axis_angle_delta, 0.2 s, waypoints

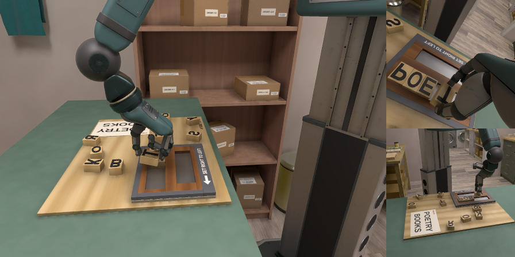R 518 -157 74, 5 -27 -96, -80 56 -20, 24, tips 15 19 124, 15 72 125, 7 44 67. Base. Camera 734 325 359, -52 -76 -39, -82 57 0

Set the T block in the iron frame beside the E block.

position: -1.0 0.4 -0.3; rotation: 0.56 0.29 0.78 10.4; gripper: 0.9; thumb: 0.1 0.5 -0.1; index: 0.1 -0.6 -0.1; middle: 0.0 0.0 0.1
base: 0.1 0.0 0.1
